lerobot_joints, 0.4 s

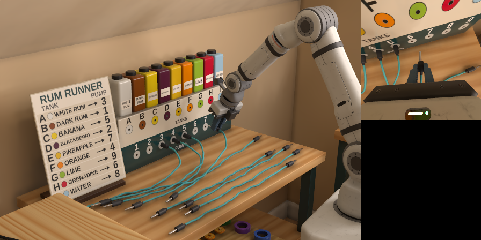R joints 13 26 107 -5 17 8, 655 -148 96, 47 -14 -87, -29 -96 0, 15. Torso joints 389. Base. Camera -349 1429 799, 56 -76 -34, -80 -59 -1
{"j1.pos": 13.4, "j2.pos": 26.4, "j3.pos": 107.5, "j4.pos": -5.0, "j5.pos": 17.1, "j6.pos": 7.9, "grip.pos": 13, "t1.pos": 388.6, "forward.pos": 0.0, "left.pos": 0.0, "turn_left.pos": 0.0}

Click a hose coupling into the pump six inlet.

{"j1.pos": 14.2, "j2.pos": 32.9, "j3.pos": 101.5, "j4.pos": 12.8, "j5.pos": 16.7, "j6.pos": -19.0, "grip.pos": 0, "t1.pos": 388.6, "forward.pos": 0.1, "left.pos": 0.0, "turn_left.pos": 0.0}
